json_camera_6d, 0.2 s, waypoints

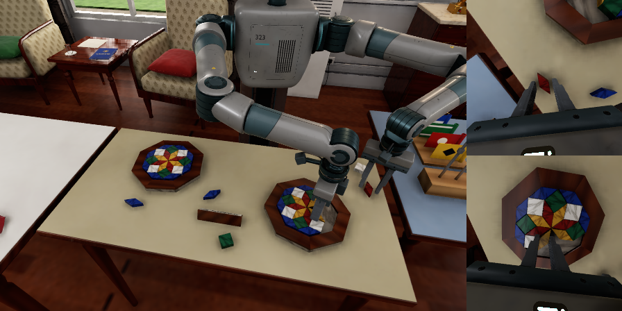R 248 170 778, -1 73 68, 50 -59 64, 23. L 459 103 878, -1 73 68, -84 -38 39, 40. Base. Camera 695, 1 -73 -68
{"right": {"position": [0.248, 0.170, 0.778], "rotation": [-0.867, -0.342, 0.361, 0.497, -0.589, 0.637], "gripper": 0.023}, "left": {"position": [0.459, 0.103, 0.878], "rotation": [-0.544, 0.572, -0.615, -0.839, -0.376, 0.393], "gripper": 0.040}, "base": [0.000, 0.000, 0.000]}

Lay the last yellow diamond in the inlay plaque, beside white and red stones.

{"right": {"position": [0.248, 0.169, 0.778], "rotation": [-0.867, -0.342, 0.361, 0.498, -0.589, 0.637], "gripper": 0.038}, "left": {"position": [0.460, 0.104, 0.878], "rotation": [-0.544, 0.571, -0.615, -0.839, -0.376, 0.393], "gripper": 0.000}, "base": [0.000, 0.000, 0.000]}
